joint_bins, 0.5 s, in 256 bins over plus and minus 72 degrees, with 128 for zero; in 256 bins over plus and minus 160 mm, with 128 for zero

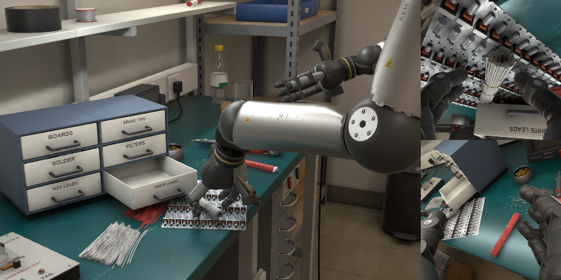R joints -25 26 27 101 -54 12 131, 468 -338 194, 78 56 -28, 44 -81 -40, 92, tips 0 -60 149, 23 39 153, 0 49 151, -23 39 153. L joints 9 22 -35 90 -35 -49 -51, 507 66 26, 37 -30 -88, 59 81 -3, 50, tips 0 35 145, 23 -96 134, 0 -33 146, -23 -39 147. Torso joints 860. Camera 86 1015 500, 39 -87 -30, -91 -41 -1

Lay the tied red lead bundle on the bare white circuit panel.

128 128 128 128 128 128 128 145 128 136 127 128 112 125 128 122 127 128 112 125 128 128 128 128 128 128 128 101 128 128 128 128 128 128 128 128 128 128 128 128 128
